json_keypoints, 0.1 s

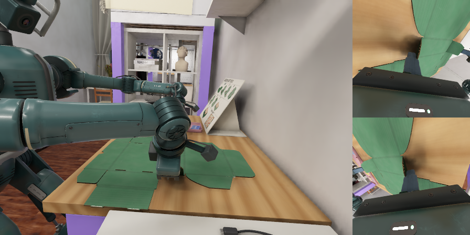R 568 -160 36, 0 58 -81, 0 -81 -58, 0. L 566 156 34, -2 -57 -82, 0 -82 57, 0. Base. Camera 590 -614 285, -3 97 -23, 100 4 5
{"right": {"points": [568.0, -229.6, 133.0, 567.8, -151.4, 41.4, 567.8, -167.7, 29.7]}, "left": {"points": [568.3, 224.2, 132.9, 565.6, 147.8, 39.8, 565.6, 164.3, 28.5]}, "base": [0.0, 0.0, 0.000]}

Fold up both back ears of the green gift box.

{"right": {"points": [567.2, -206.4, 150.0, 567.1, -128.3, 58.4, 567.2, -144.5, 46.7]}, "left": {"points": [568.6, 200.9, 149.2, 566.1, 124.6, 56.0, 566.0, 141.0, 44.7]}, "base": [-0.1, 0.0, 0.000]}
